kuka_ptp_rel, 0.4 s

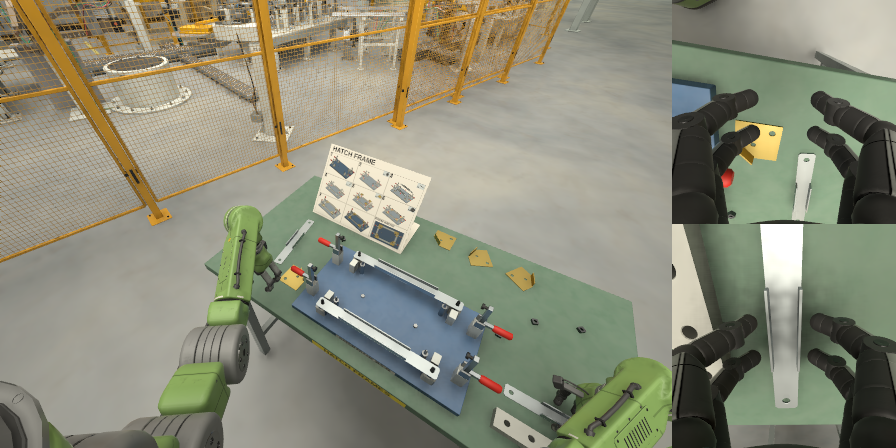R joints 58 -22 70 43 36 -111 7, 287 -532 887, 0 0 -100, 87 -49 0, 45, tips 19 -31 147, 18 31 147, -18 31 147, -18 -31 147. L joints 8 17 34 51 46 -128 -74, 585 264 950, -1 0 -100, 38 93 0, 45, tips 18 31 146, 18 -30 146, -18 -31 146, -18 31 146. Torso joints 824. Base. Camera 115 4 1674, 71 5 -70, 6 -100 0

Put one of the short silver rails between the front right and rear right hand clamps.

R: PTP_REL {A1 0.03, A2 0.56, A3 -1.33, A4 -0.32, A5 -0.77, A6 1.55, A7 -0.81}
R: GRIP(45.1)
L: GRIP(45.4)
